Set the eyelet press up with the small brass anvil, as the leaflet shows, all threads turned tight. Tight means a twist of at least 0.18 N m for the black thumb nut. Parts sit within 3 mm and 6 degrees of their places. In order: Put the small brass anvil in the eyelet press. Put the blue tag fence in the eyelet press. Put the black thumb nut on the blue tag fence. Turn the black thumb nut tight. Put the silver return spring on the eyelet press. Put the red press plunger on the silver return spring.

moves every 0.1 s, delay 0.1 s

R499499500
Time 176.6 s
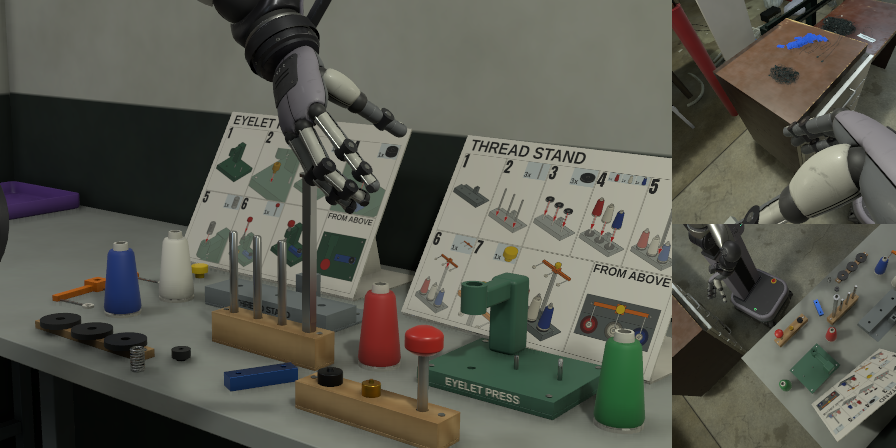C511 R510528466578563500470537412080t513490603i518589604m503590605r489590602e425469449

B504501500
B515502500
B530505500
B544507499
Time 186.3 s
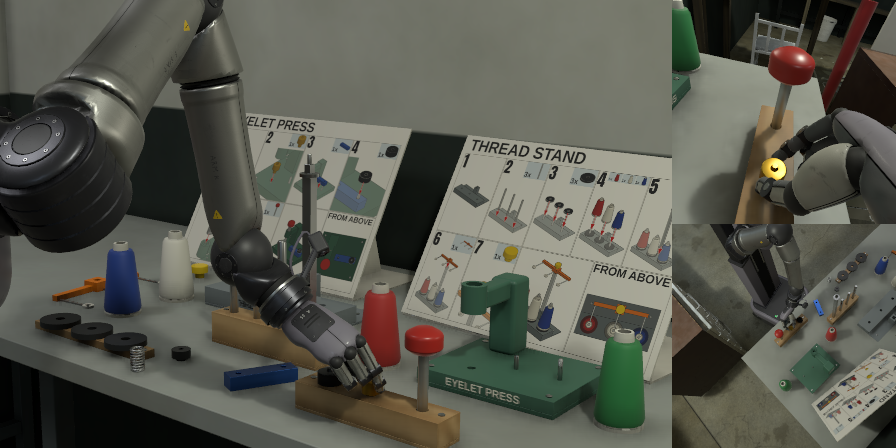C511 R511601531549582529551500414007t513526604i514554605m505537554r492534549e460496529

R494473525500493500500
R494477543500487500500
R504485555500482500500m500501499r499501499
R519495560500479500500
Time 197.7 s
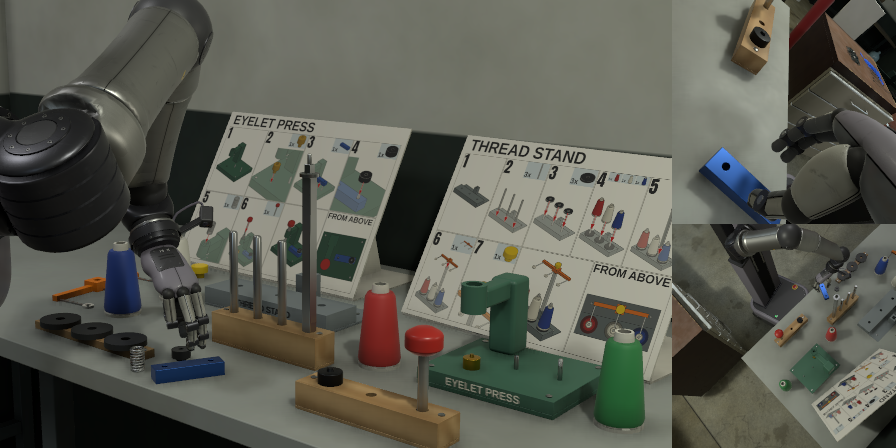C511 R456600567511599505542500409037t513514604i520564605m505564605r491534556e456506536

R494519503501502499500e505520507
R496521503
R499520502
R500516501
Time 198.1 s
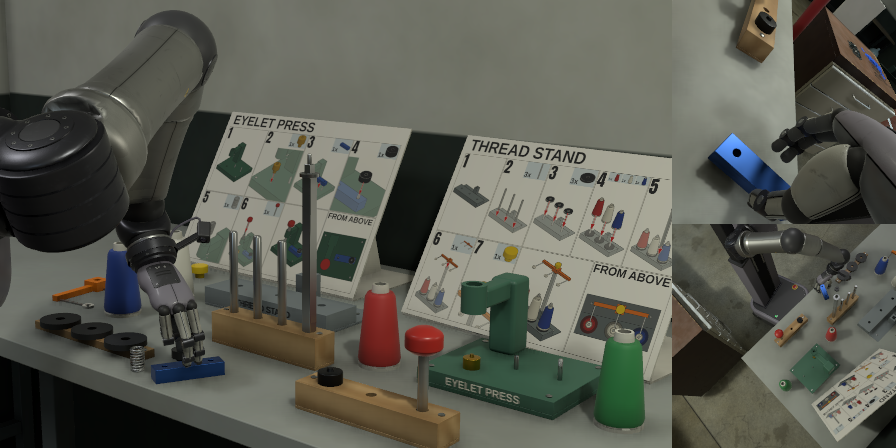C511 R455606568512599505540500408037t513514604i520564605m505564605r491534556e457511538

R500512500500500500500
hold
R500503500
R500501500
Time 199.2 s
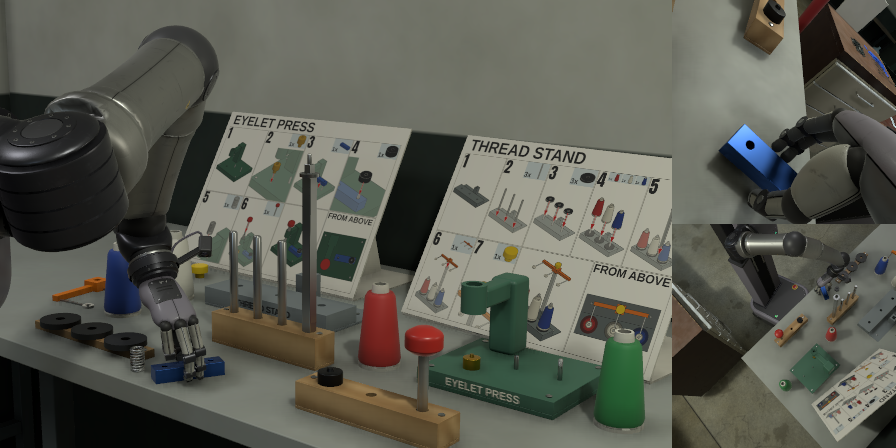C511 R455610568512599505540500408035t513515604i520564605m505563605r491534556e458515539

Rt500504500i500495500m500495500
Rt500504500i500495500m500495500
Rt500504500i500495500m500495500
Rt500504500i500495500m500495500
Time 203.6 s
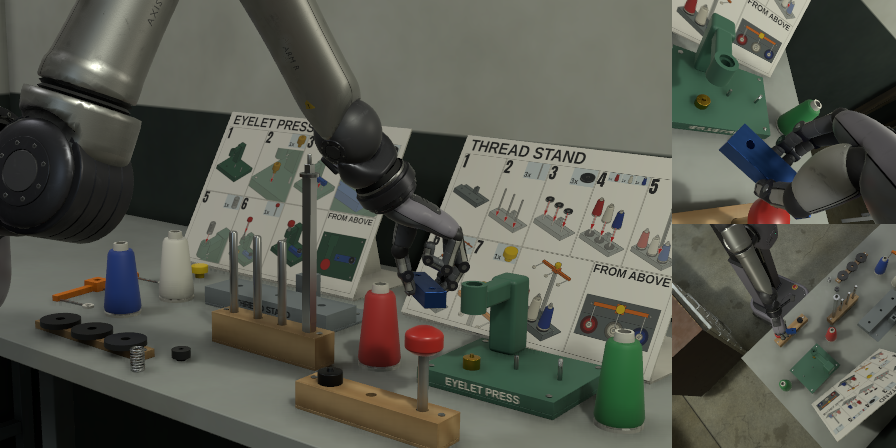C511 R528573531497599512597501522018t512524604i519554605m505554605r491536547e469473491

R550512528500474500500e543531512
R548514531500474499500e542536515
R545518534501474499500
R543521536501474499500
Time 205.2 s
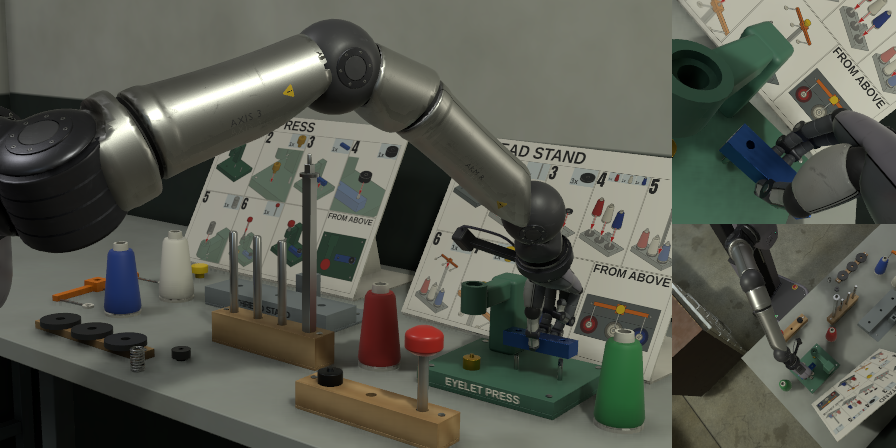C511 R564597557490599507564501577018t512524604i519554605m505554605r491536547e500512506

R499498500
R499499501
R499499502500499501500
R499501502500498501500
R499502501
R499504500
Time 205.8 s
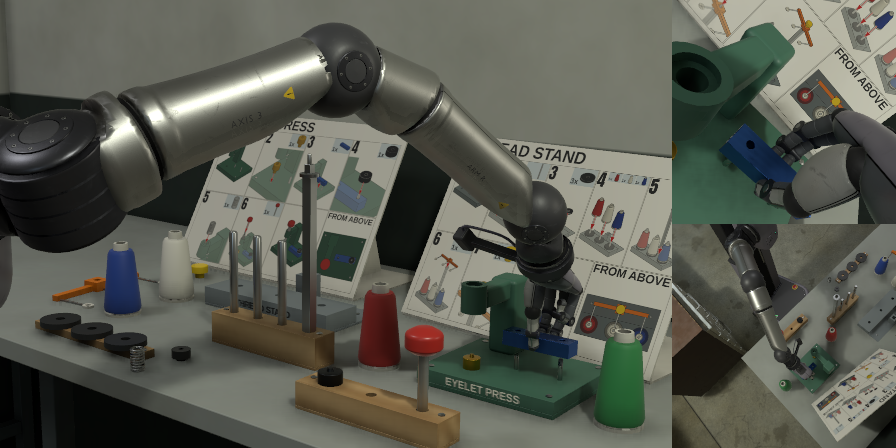C511 R564597558489599507563501578018t512524604i519554605m505554605r491536547e500513506

R498505500
R498505500
R499506500
R500505500
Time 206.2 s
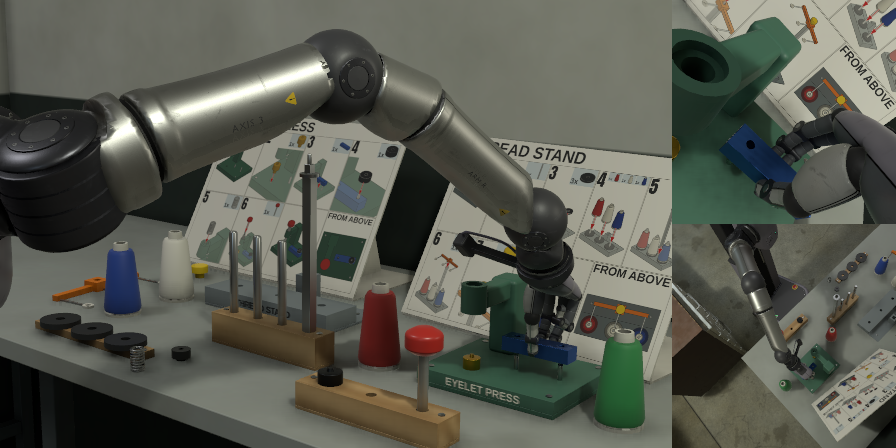C511 R564599558489599507562501578018t512524604i519554605m505554605r491536547e501515506

R500504500
R499502500
R498500500
R497499500
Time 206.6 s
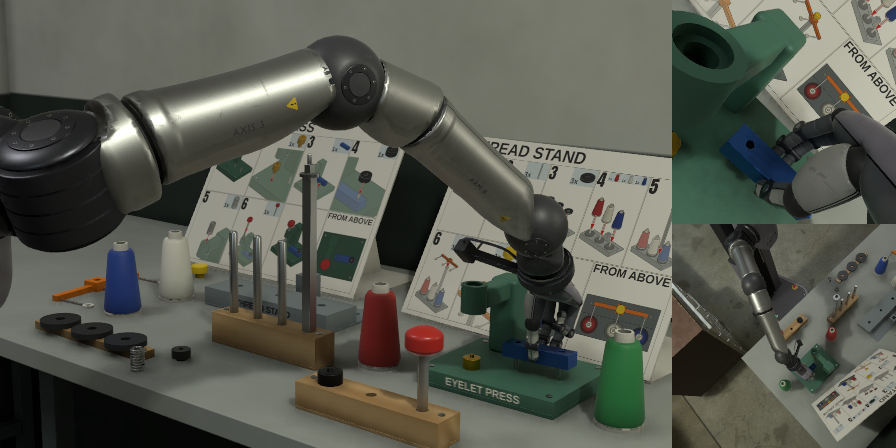C511 R564601558489599507562501578018t512524604i519554605m505554605r491536547e501516506

R498499499
hold
R500499499
R500500499
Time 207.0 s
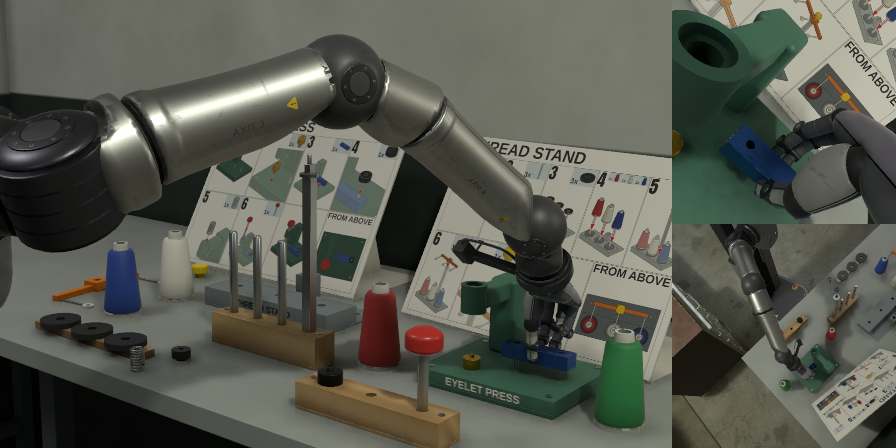C511 R564601558489599507562501578018t512524604i519554605m505554605r491536547e501516506

R499502500
R499503500
R499504500
R499505500
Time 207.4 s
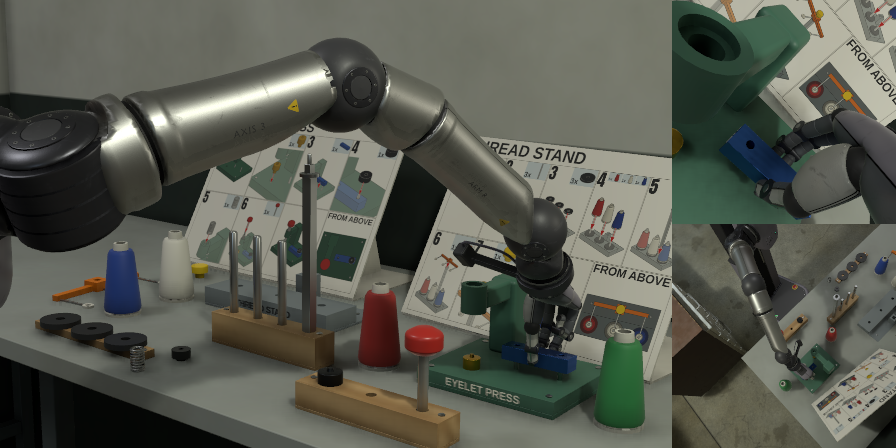C511 R564602558489599507562501578018t512524604i519554605m505554605r491536547e501517506

R499506500
R499506500
R499505500
R499504500
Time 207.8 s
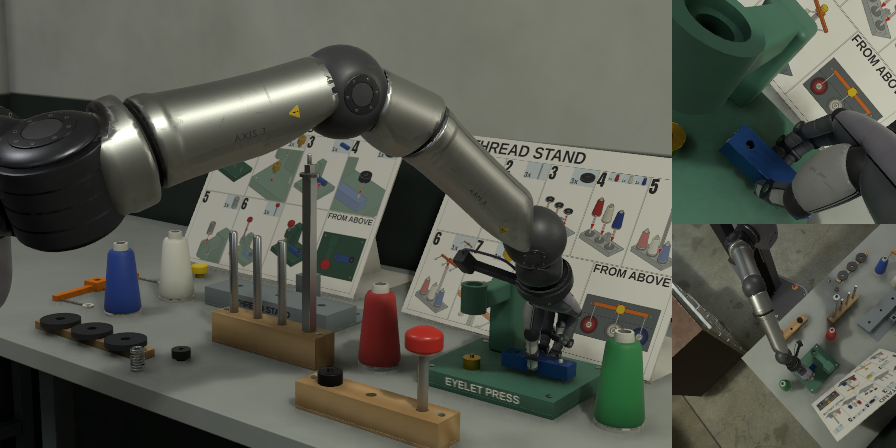C511 R564604558489599507562501578018t512524604i519554605m505554605r491536547e502518506

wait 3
Rt501524491i499489497m500489496
Rt500510498i500495499m500495499
Rt500499500i500501500m500501500
Rt500498500i500502500m500502500
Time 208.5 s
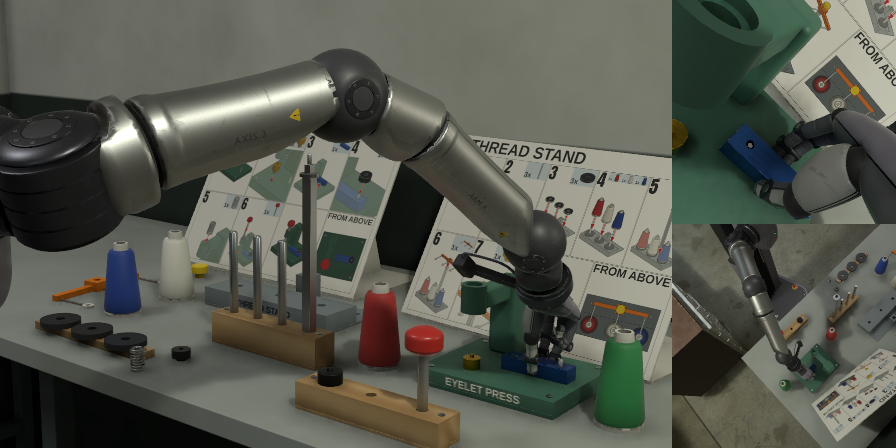C511 R564605558489599507562501578019t512523604i519555605m505555605r491536547e502519506

Rt500498500i500503500m500503500
Rt500497500i500504500m500504500
Rt500492500i500508500m500508500r500499503
Rt500493500i500506500r500498505
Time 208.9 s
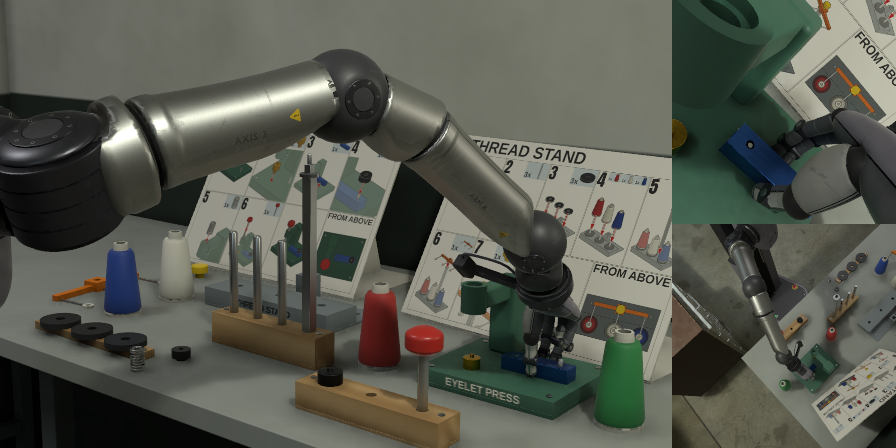C511 R564605558489599507562501578025t512520605i519558605m505558605r491536547e502519506

Rt500496500r500498505
Rr500499505
Ri500501500
R498494500
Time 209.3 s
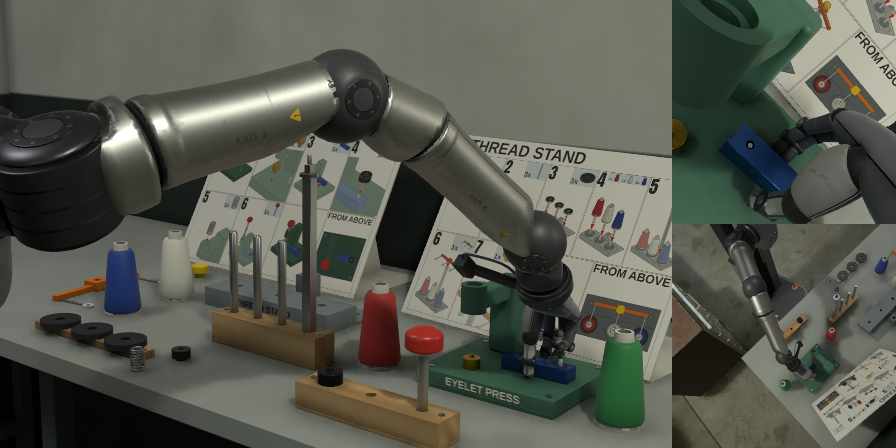C511 R564605558489599507562501578037t512514605i519564605m505564605r491533553e502519506

R498488499
R498475499r500500501
R496463499e491474501
R490450497500499500500e486461499
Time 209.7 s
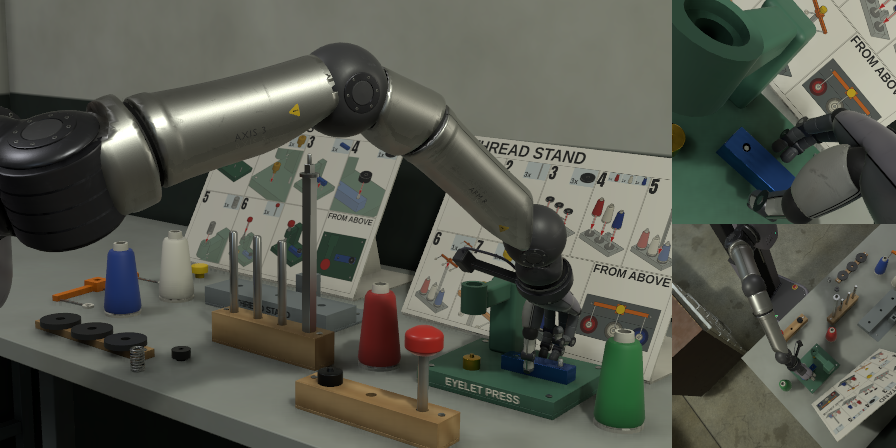C511 R564602558489599507562501578038t512514605i519564605m505564605r491533555e501517506

R481443495500498500500e480451495
R468442492500497499500
R457446490499495499500
R447453490499495498500
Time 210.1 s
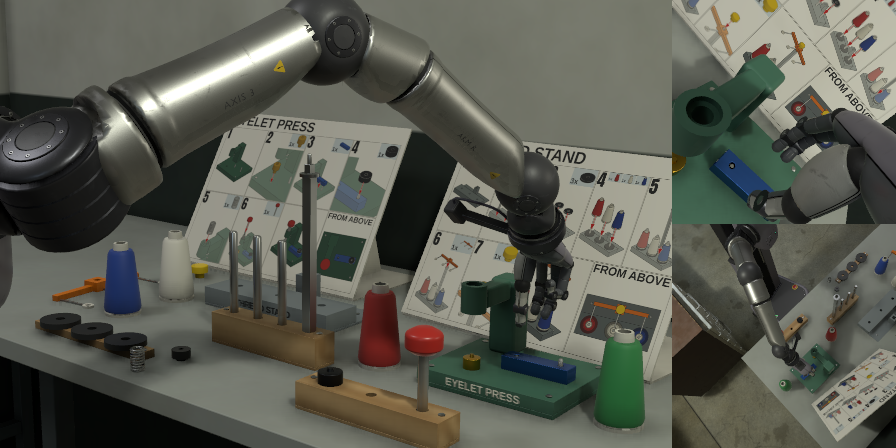C511 R559586557489599507561501579038t512514605i519564605m505564605r491533556e496503504

R439461491498494498500
R434470493498494498500
R430478496498494499500
R428484500499494499500
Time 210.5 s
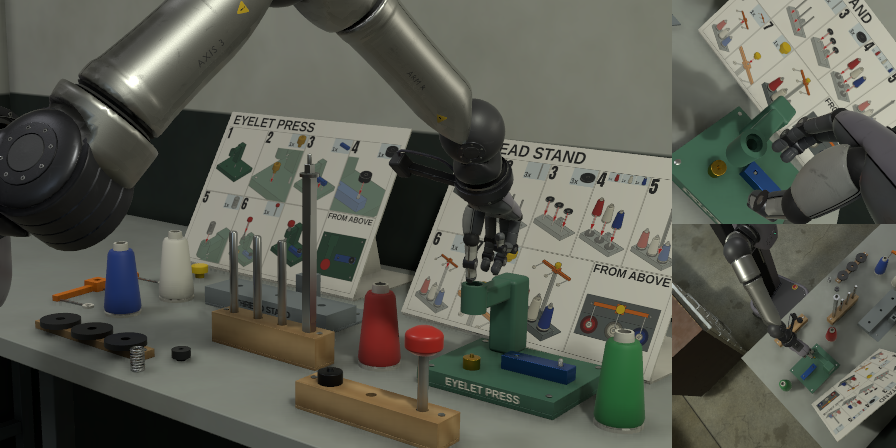C511 R542573554491599506557500582038t512514605i519564605m505564605r491533556e485485498

R427490503499494499500
R427494506499494498500
R427498509499494498500
R428502512499494498500
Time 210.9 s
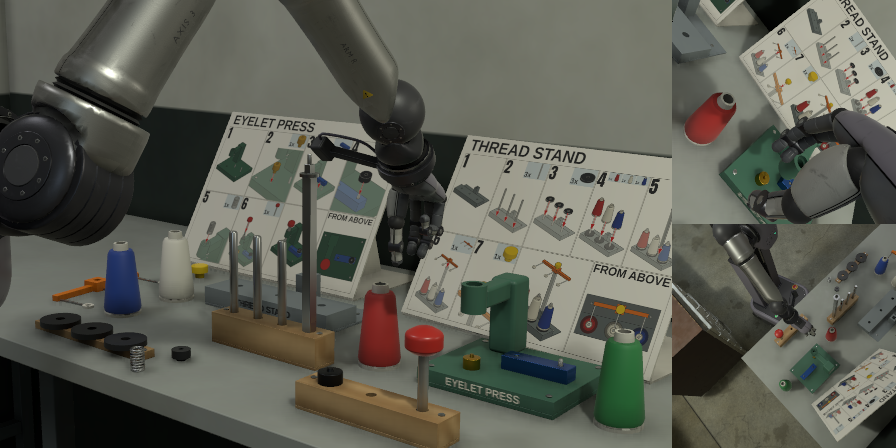C511 R520569554493600504551500586038t512514605i519564605m505564605r491533556e475476491

R428506515499494499500
R430509518499494499500
R431512521499494498500
R433515524499494498500e496504519
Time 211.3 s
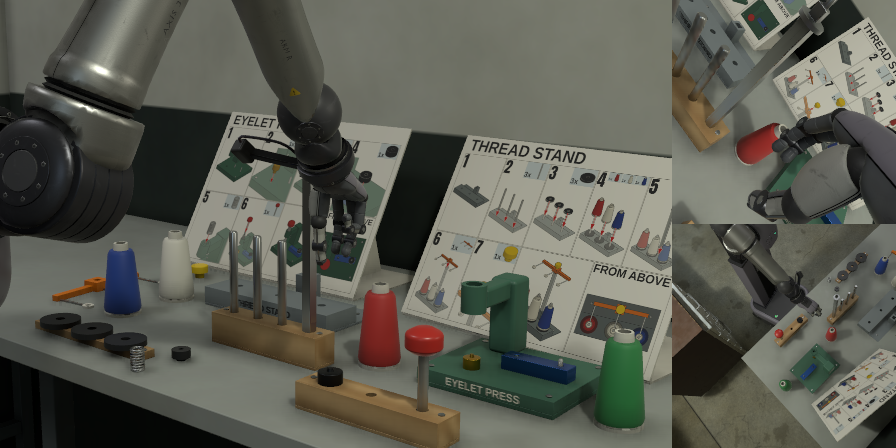C511 R497570559495600503546500589038t512514605i519564605m505564605r491533556e469473490

R434518527499494498500e498508526
R436521529499494498500e500512533
R438524531499494499500
R442527533500494499500
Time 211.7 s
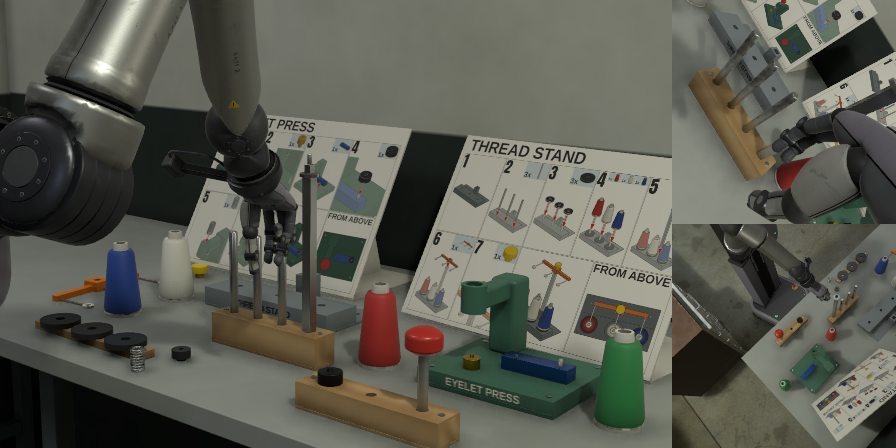C511 R477576567497600501540500592038t512514605i519564605m505564605r491533556e468474497

R445531535500494499500
R451535534500495498500
R457537531500496499500
R467537525500497499500
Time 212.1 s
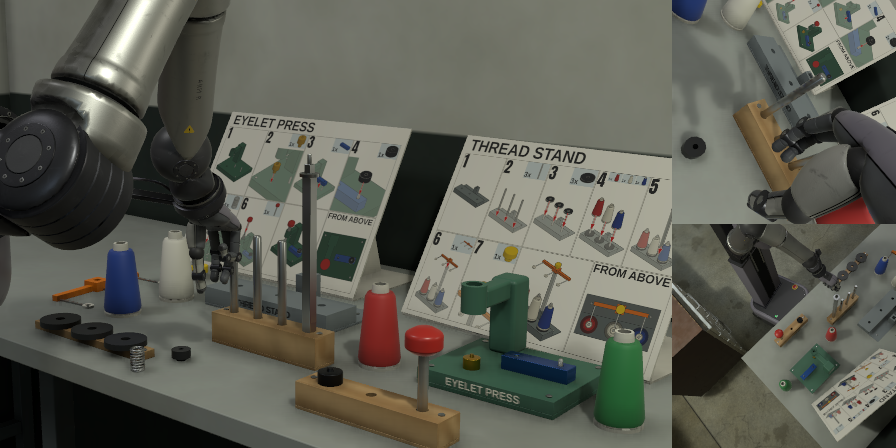C511 R460585578499600500534500594038t512514605i519564605m505564605r491533556e465481513

R477534518
R486528511
R493520506
R497512502
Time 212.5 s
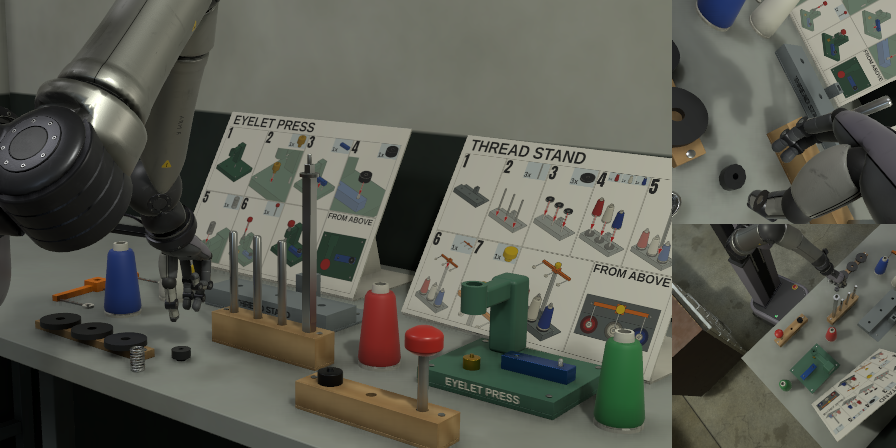C511 R451597585500600500532500595038t512514605i519564605m505564605r491533556e462491524

hold
hold
R499500500
hold
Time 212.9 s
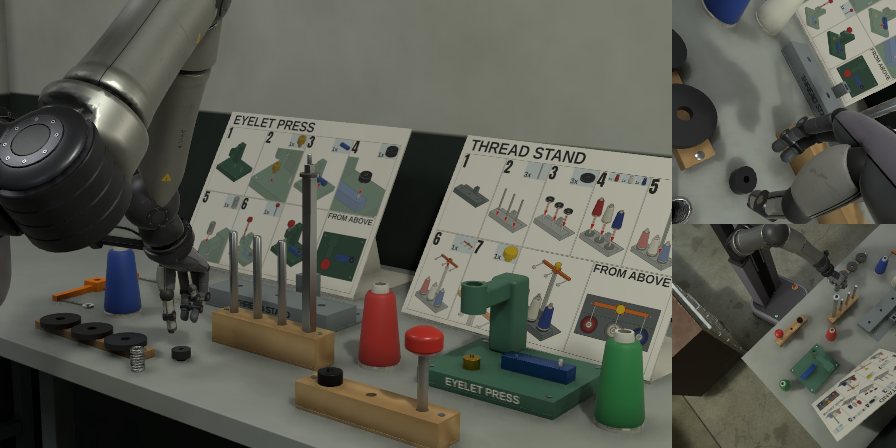C511 R450600585500600500532500595038t512514605i519564605m505564605r491533556e463493526

hold
R499504500
R499509499
R499515499
R500520499
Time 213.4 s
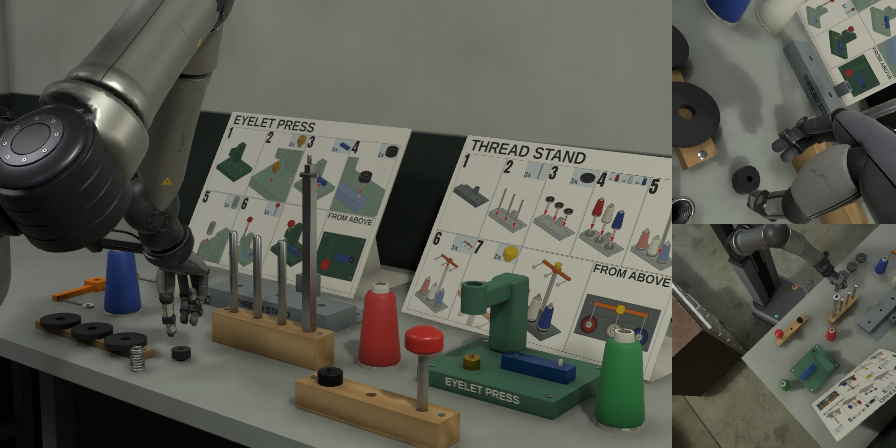C511 R450601585500600500532500595038t512514605i519564605m505564605r491533556e463494527

R500521499
R500520500
R499516500
R499512500
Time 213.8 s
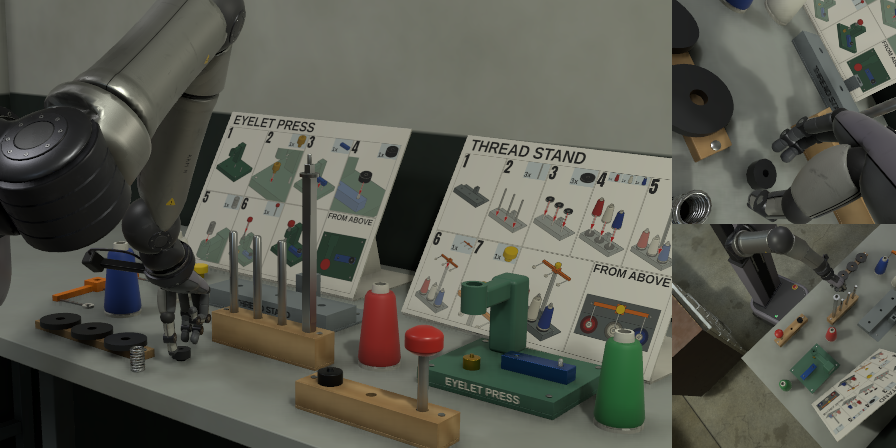C511 R450608585500600500532500595038t512514605i519564605m505564605r491533556e466500530

hold
hold
hold
R499500499
hold
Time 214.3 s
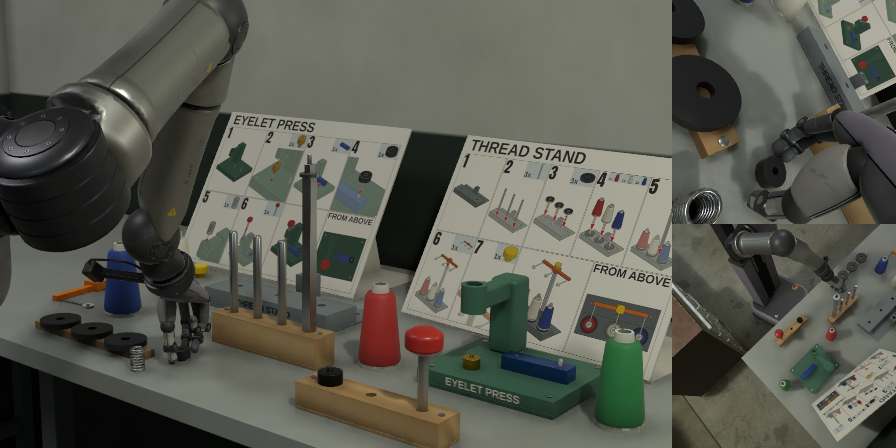C511 R450610585500600500532500595038t512514605i519564605m505564605r491533556e466503531

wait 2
Rt500506500i501495500m500495500
hold
Rt500506500i500495500m500495500
Rt500505500i500495500m500495500
Rt500505500i500495500m500495500
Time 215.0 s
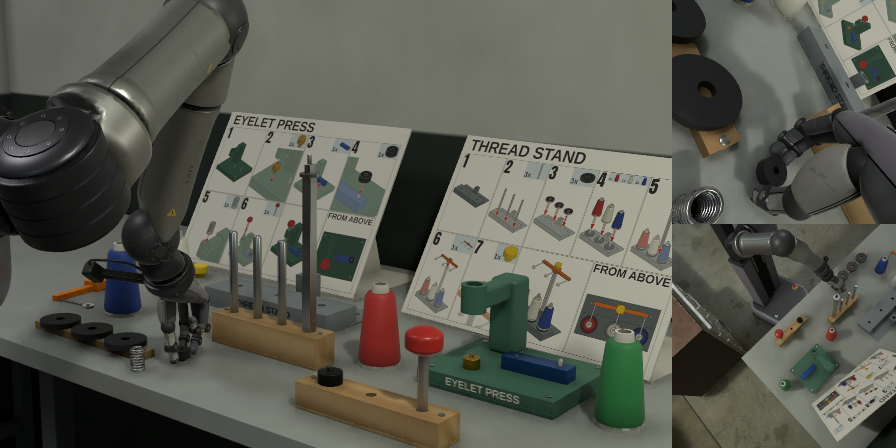C511 R450610585500600500532500595028t512519605i520560605m505560605r491533556e466503531

Rt500505500i500495500m500495500
Rt500505500i500495500m500495500
Rt500503499i500498499m500499499
Rt501509497i499497498m500497498r500501499
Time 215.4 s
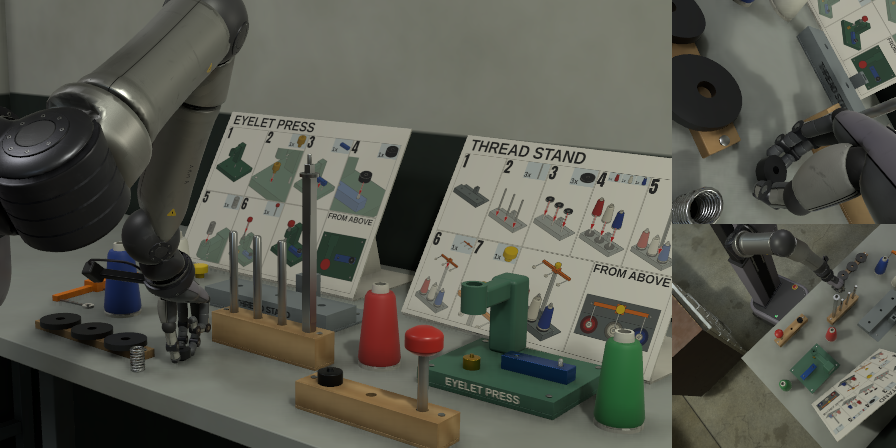C511 R450610585500600500532500595020t512522605i520555606m505555606r491533556e466503531

Rt502514495i499495498m500495497r500500497
Rt502515495i499493498m500494497
Rt501513496r500500498
Rr500500498
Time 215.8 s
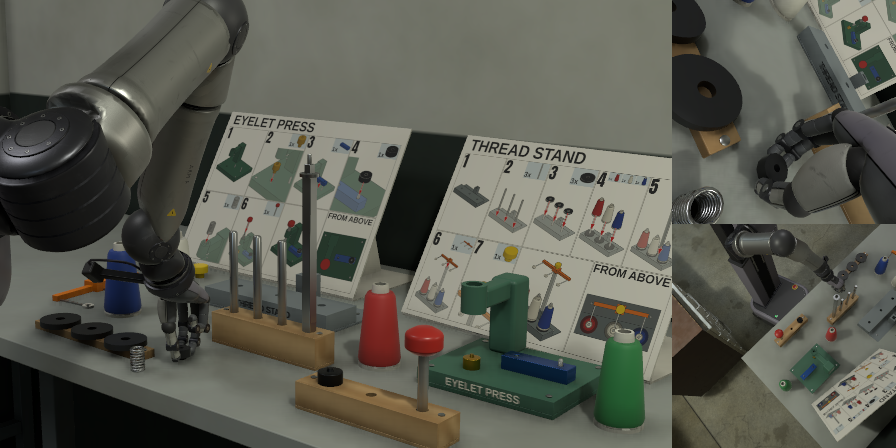C511 R450610585500600500532500595018t513525604i520556605m506555605r491534553e466503531

Rm499494498r500500498
Rr500500498
hold
R499498500r500501498
R500493500
R502486498e503489492
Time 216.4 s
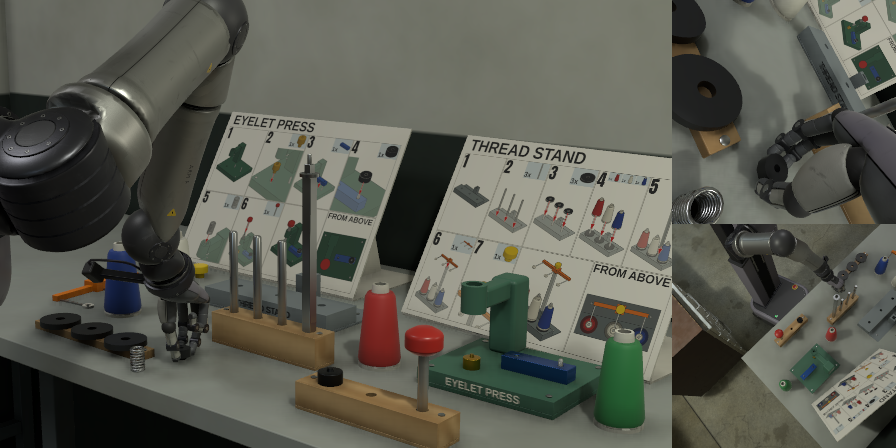C511 R450610585500600500532500595018t512525604i520555605m505555605r491534550e466503531

R510475490r500501498
R520467480500501500500
R534462471500503500500
R543461464500504500500
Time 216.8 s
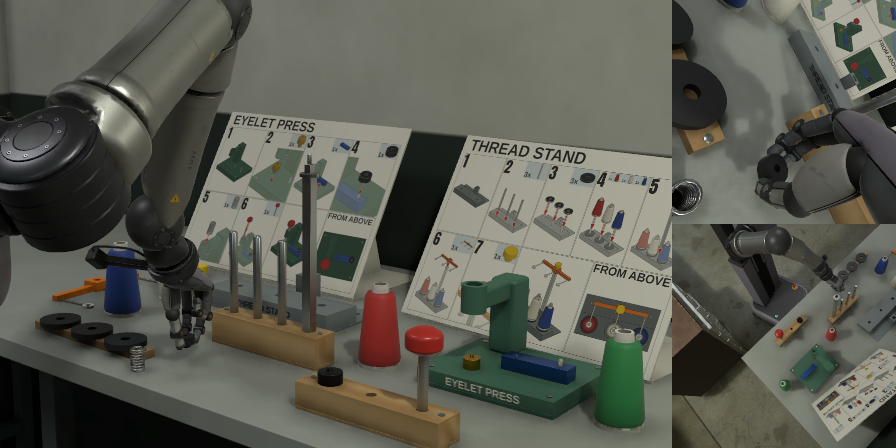C511 R453604583500600500532500595018t512525604i520555605m505555605r491535548e468497527

R551463462500506500500
R555466462500506500500
R557468464500507500500
R559470465500507500500
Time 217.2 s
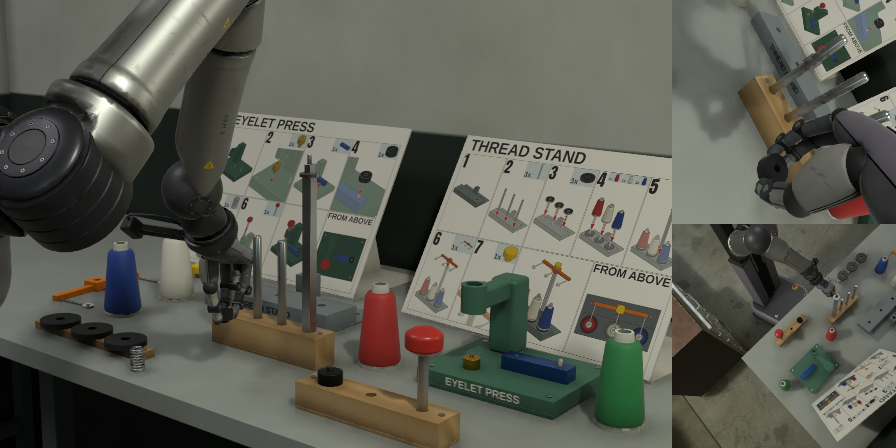C511 R468593572500600501537499593018t512525604i520555605m505555605r491535547e476486511

R562472468499507500500
R564474470499507500500
R566475473499507499500
R567477476500507499500
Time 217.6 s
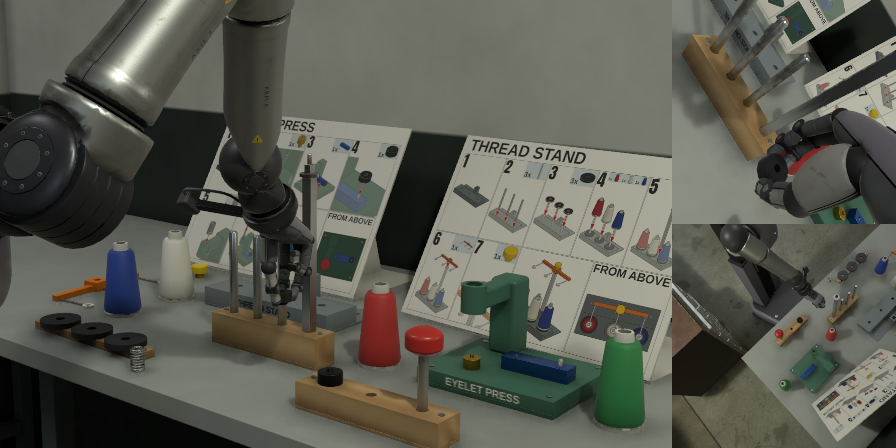C511 R488584561499600501544500590018t512525604i520555605m505555605r491535547e478480496

R569479479500507499500
R570481481500507500500
R572483484499507500500
R573486486499507499500
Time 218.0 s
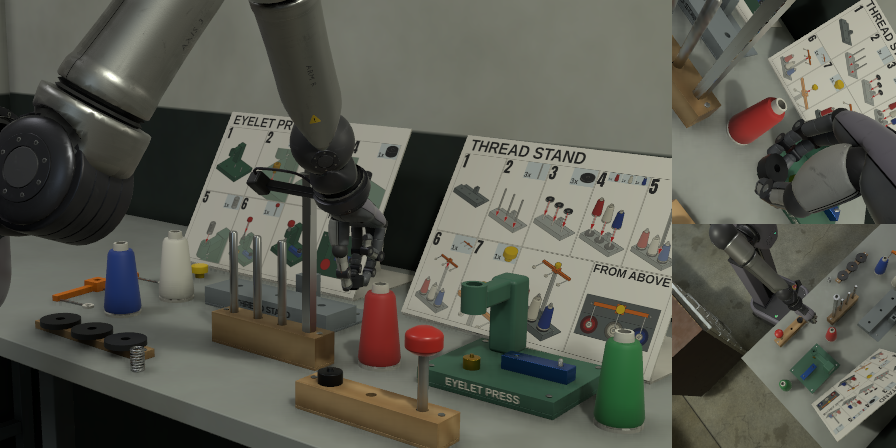C511 R510577554500600501550499586018t512525604i520555605m505555605r491535547e478477489

R574490490500507499500
R574495493500507499500e517518519
R575500496500507499500e521525524
R574506500500507499500e525532527
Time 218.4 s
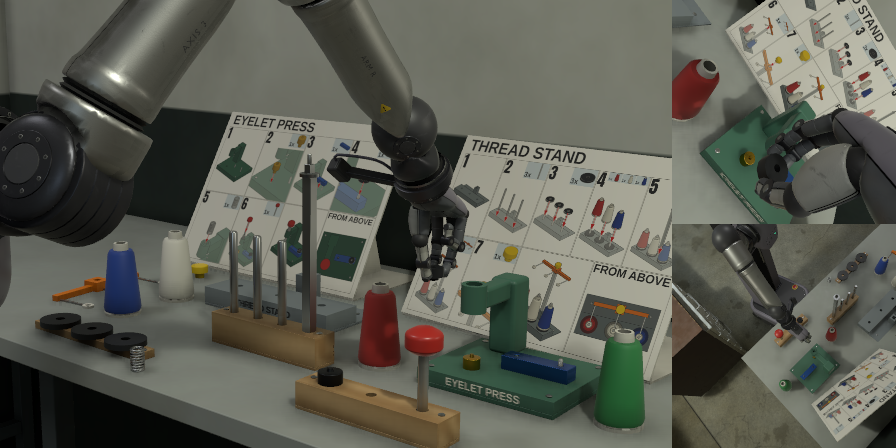C511 R533574550500600501557500582018t512525604i520555605m505555605r491535547e482480492

R571515504500507499500
R567525506500507499500i498492498r500501499
R558536507500507499500
R546544507500506499500
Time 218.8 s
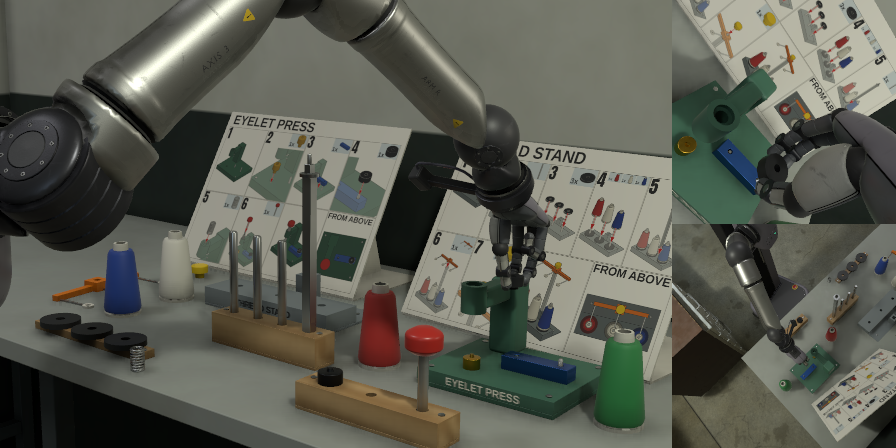C511 R556577551500600500563500578018t512525604i520555605m505555605r491536547e490492501

R530546505
R517543503
R507532501501502499500
R502522500
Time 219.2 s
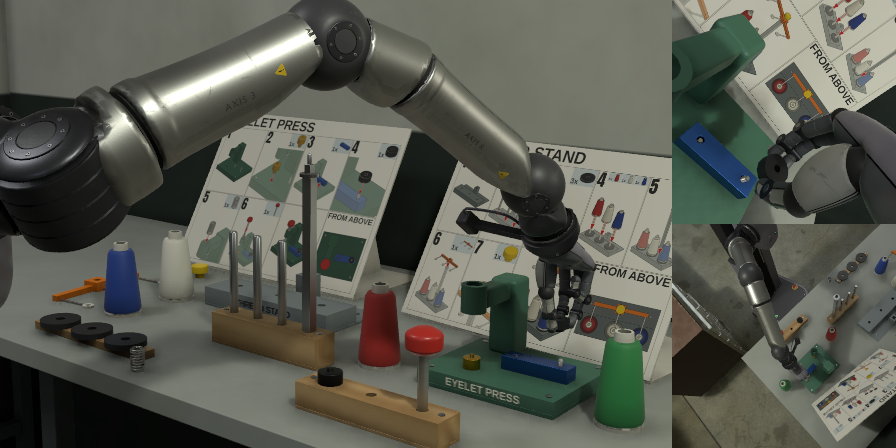C511 R569591553500600499566501575018t512525604i520555605m505555605r491536546e498508506

R500512500
hold
hold
hold
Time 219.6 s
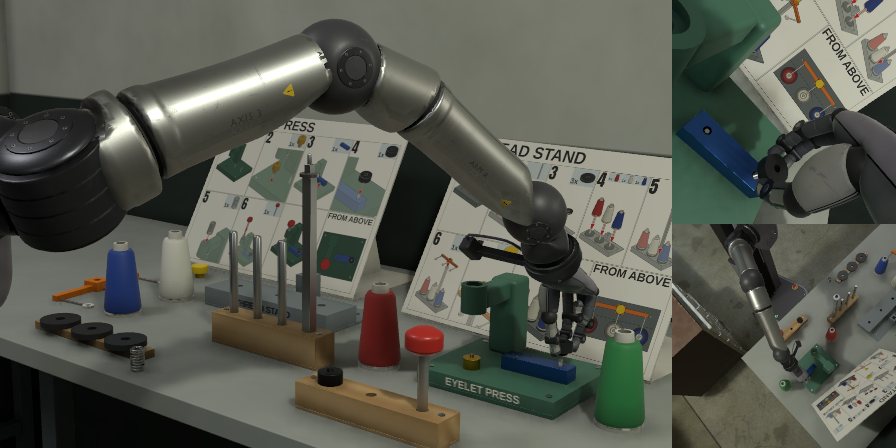C511 R570597553500600500567500574018t512525604i520555605m505555605r491536546e500513505

hold
R498499499501500501500t500512497m501494499
R498500499502500501500
R498501499503500501500
hold
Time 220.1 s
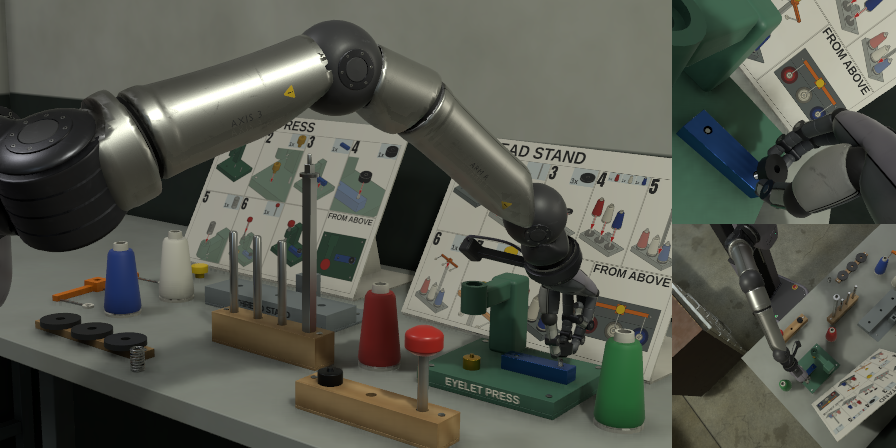C511 R569597553500600501567499574018t512524604i520555605m506555605r491536546e500513505

R499502499
R499503499
R499504500
R499504500
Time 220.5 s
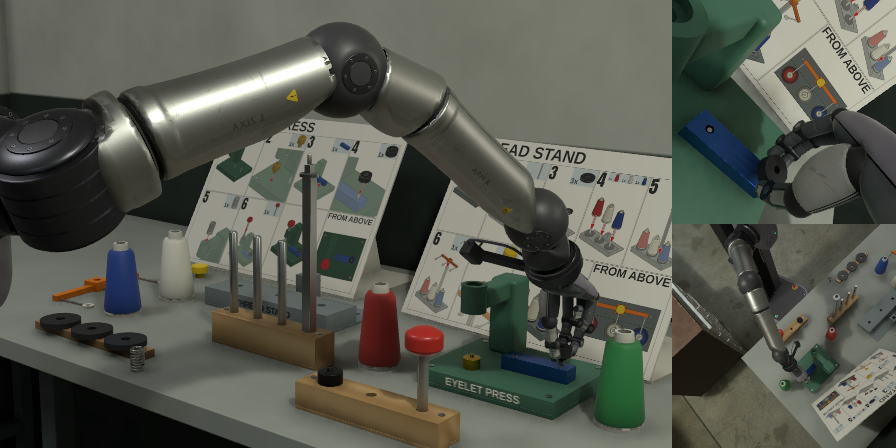C511 R569598553499600503567498574018t511524604i520555605m506555605r491536546e501513503

R499504500
hold
hold
Rt502514496
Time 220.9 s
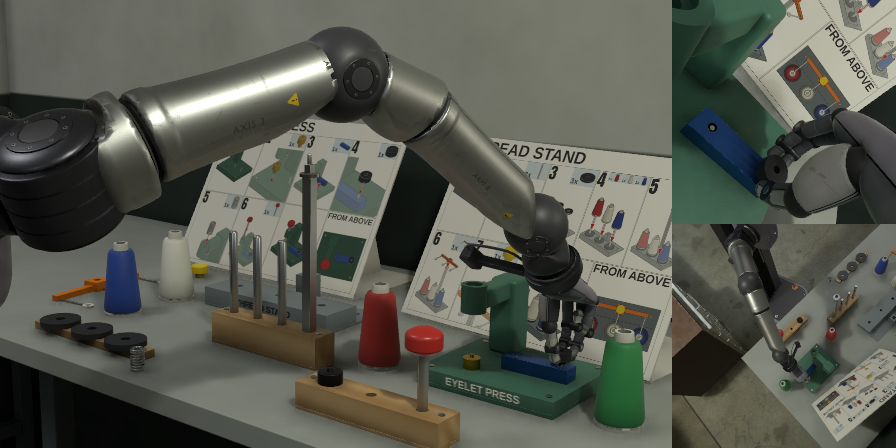C511 R569600553499600503567498574018t511524604i520554605m506554605r491536546e502514503

R499499500
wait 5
R498500500500507500500
R498500500500515500500
R498500499500522500500
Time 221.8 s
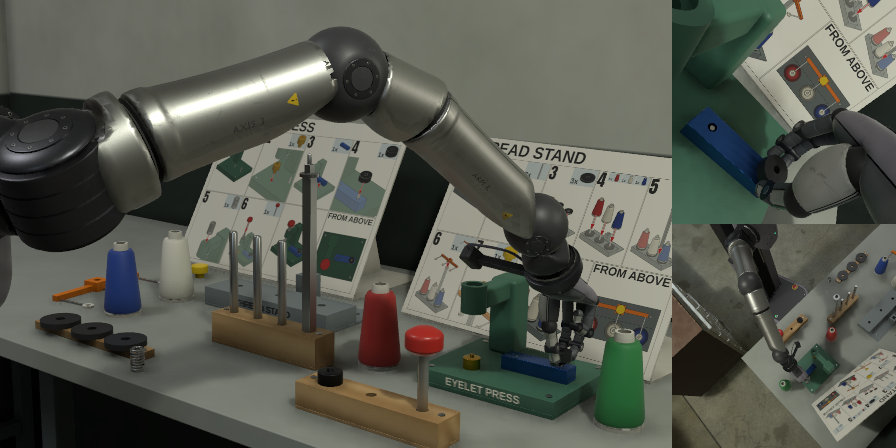C511 R569600553499600503568498573018t511524604i520554605m506554605r491536546e502514504

R499500499500525500500t504513496m499494497
R499500499500525500500
R499500499500526500500
R499500499500526500500
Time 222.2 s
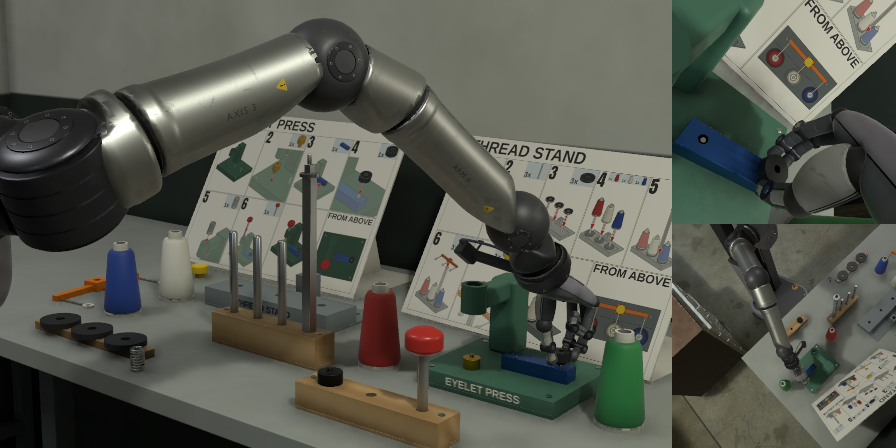C511 R569600553500600503584498554018t512524604i520555605m505555605r491536546e496512511

R499500500500526500500
R499500500500525500500
R499500500500524500500t501510498i499494499m500496499
R499499500500518499500t500503500i500498500m500499500
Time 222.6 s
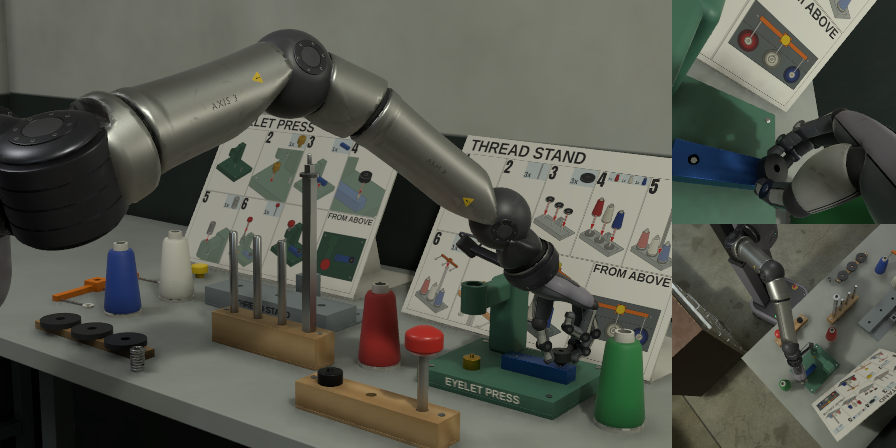C511 R569600553500600503596499529018t513524604i520555605m505554605r491536546e488516524

Rt500499500i500501500m500501500
Rt500498500i500502500m500502500
R499500500499501500500t501497500i500504500m500503500
Rt501496500i500505500m500504500
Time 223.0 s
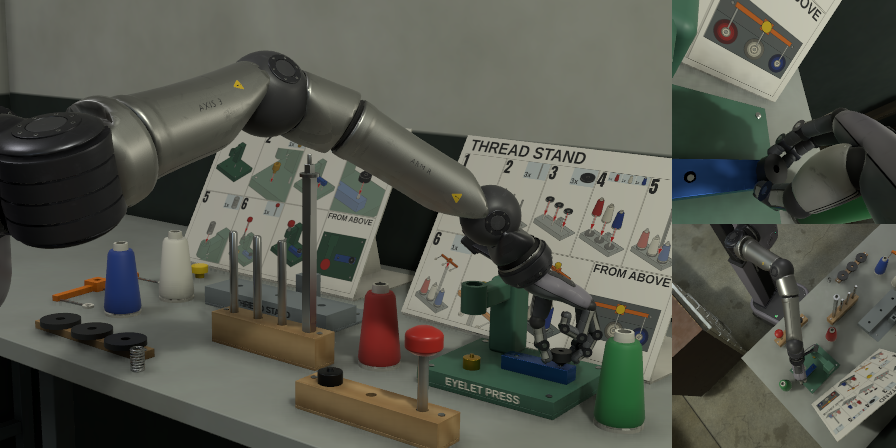C511 R569600553501600503599498514021t512522604i520556605m505556605r491536546e482521530

Rt500493500i500507500m500507500r500499504
R498498500500500500500m500506500r500497505
Rm500505500r500498506
Rr500499505
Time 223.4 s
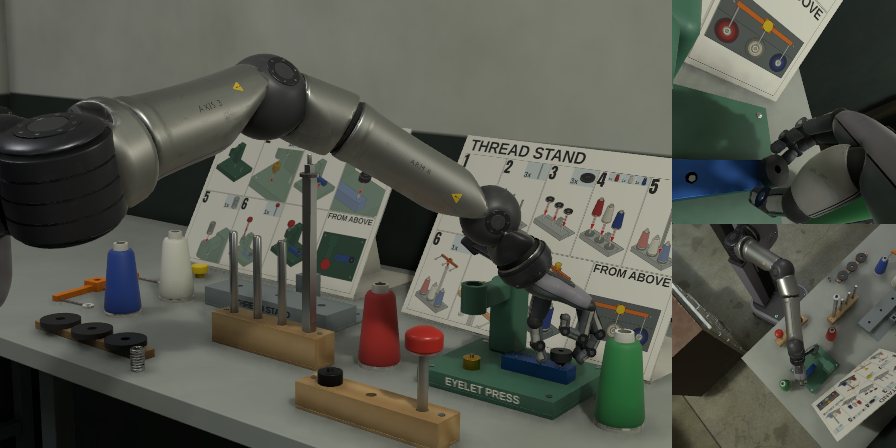C511 R569600553501600502599498514034t513516605i520563605m505562605r491535550e482522530

Rr500500504
hold
R500499501500499500500
R506499507499493501500
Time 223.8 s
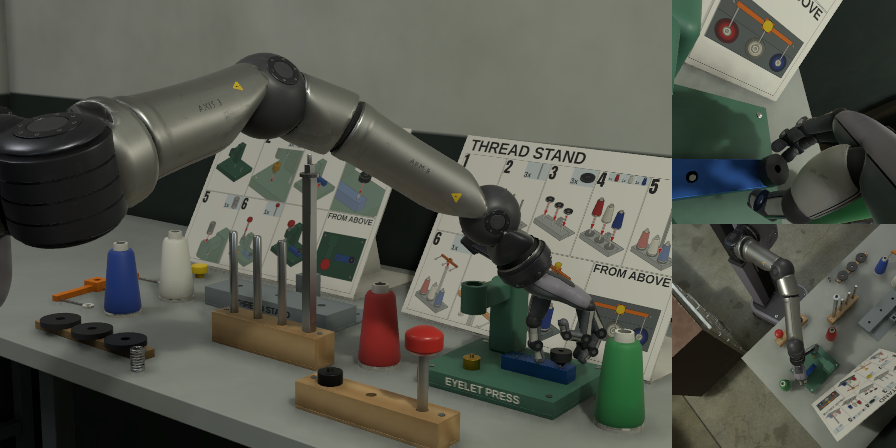C511 R569600553501600503599499514037t512514605i520564605m505565605r491534555e482522530

R512499514498487501500
R515499518497481501500
R515499516498479500500
R515498511499478500500
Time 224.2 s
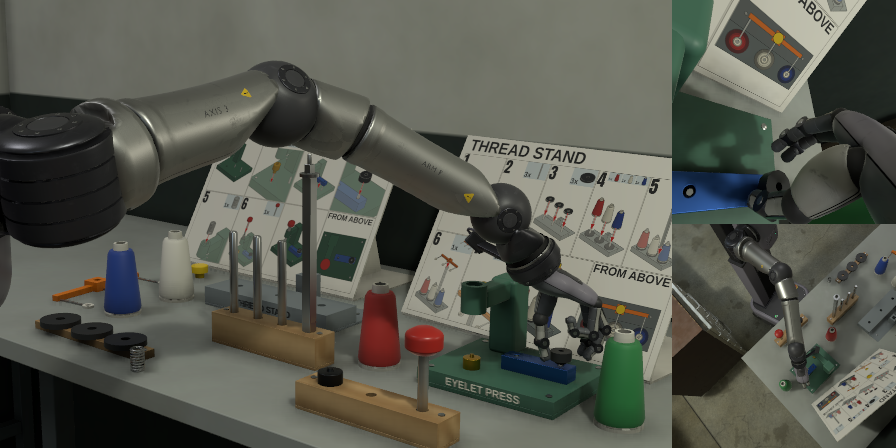C511 R572600556500600501597500524039t512513605i520564605m505565605r491534555e486524527

R515498505500478500500t500504500
R514498498501477500500t499506500
R511498491501477499500t497507499
R506498486501477499500t494506499
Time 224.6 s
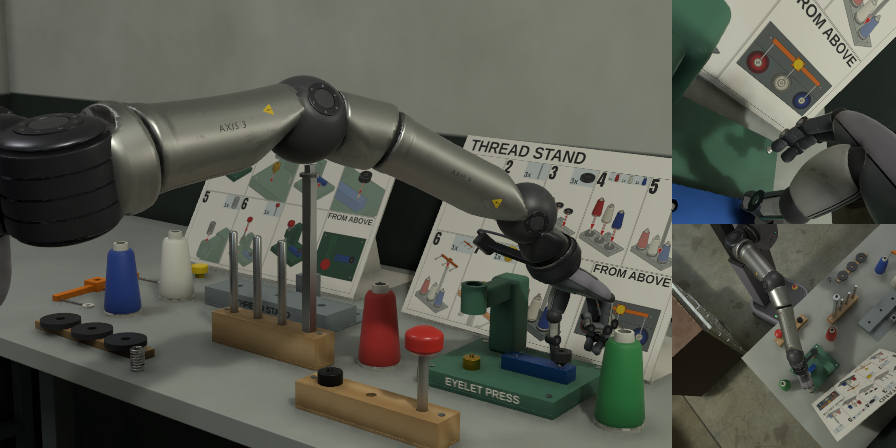C511 R576600560499600500588501547040t518511605i520564605m505565605r491534555e494527521

R499499483500478499500t491501499
R491500484500479500500t491496500e512486480
R484500488500482500500t493493501
R480500496501487500500t497491501
